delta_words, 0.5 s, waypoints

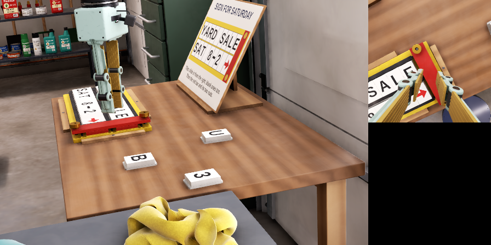R -216 370 1387, -1 100 0, -35 0 -94, 36. Camera 456, -3 30 95, 100 9 0

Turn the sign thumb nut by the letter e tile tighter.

R right 45 down 1 away 11 ccw 47
